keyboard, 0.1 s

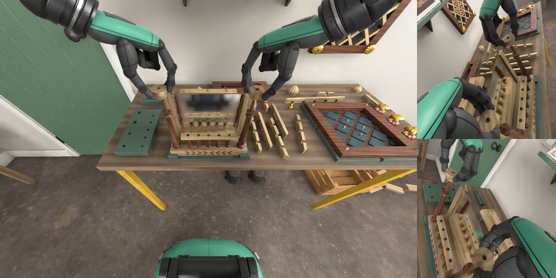R 109 171 277, -12 99 -1, -71 -7 70, 28, tips 15 25 124, 23 68 126, 6 67 125, -10 43 56, -22 42 50. L -109 168 277, 10 99 -3, -82 7 -57, 27, tips 16 -24 124, 24 -66 125, 6 -67 125, -10 -43 56, -22 -42 51. Base. Head 0 38. Camera 422, 0 78 63, 100 0 0

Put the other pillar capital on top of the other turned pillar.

R> f2 w1 x15 L> d1 f2 x15
